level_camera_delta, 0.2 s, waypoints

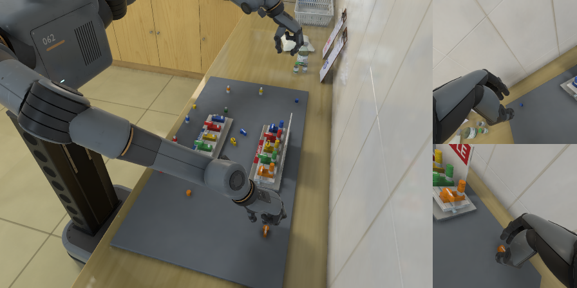R 125 697 446, -1 100 0, 100 1 6, 29, tips 17 24 124, 26 70 125, 6 69 124, -13 40 67. L 258 505 1032, 0 100 0, -98 0 20, 30, tips 17 -24 123, 26 -70 125, 6 -70 125, -13 -40 67. Base. Camera 755, 0 69 72, 100 0 0

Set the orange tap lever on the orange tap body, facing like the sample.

R506503490499503499500t499500500i500499500m500500500r500500500 L500500500500500500501t500500500i500500500m500500500r500500500 B500500500
